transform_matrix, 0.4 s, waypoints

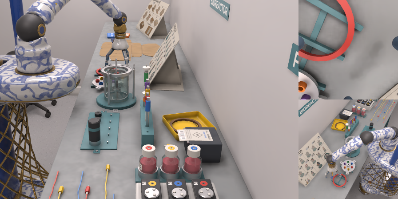R 334 491 66, 1 0 -100, 99 12 1, 135, tips 0 -75 147, 65 38 146, -65 37 147. Base. Camera 637 -1291 668, -7 91 -41, 100 9 3
matrix: -0.121 0.993 0.007 0.334 0.993 0.121 -0.004 0.491 -0.005 0.007 -1.000 0.066; gripper: 0.135; thumb: 0.000 -0.075 0.147; index: 0.065 0.038 0.146; middle: -0.065 0.037 0.147
base: 0.000 0.000 0.000

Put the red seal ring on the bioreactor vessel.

matrix: -0.121 0.993 0.008 0.334 0.993 0.121 -0.004 0.491 -0.005 0.007 -1.000 0.066; gripper: 0.134; index: 0.065 0.038 0.147
base: -0.052 0.005 0.000
